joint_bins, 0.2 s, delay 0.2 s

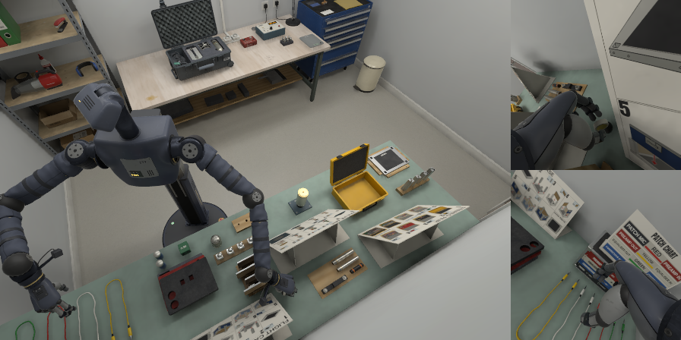R joints 69 58 -66 101 75 -61 9, 580 -239 1124, 0 0 -100, 84 54 0, 71, tips 15 4 125, 23 89 126, 7 90 126, -10 40 66, -21 39 59. L joints 41 49 -57 53 29 -62 91, 553 585 851, 0 0 -100, -27 -96 0, 24, tips 15 -28 124, 23 -66 126, 6 -66 125, -10 -40 66, -21 -39 60. Torso joints 840. Base. Camera 757 472 2153, -57 1 -82, 5 100 -3

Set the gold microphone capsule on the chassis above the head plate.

128 127 128 127 128 128 128 188 128 128 128 128 128 128 128 128 128 128 128 128 128 128 128 128 128 128 127 128 128 128 64 128 128 128 128 128 128 128 128 128 128 128 128 128 128 128 128 128 128 128
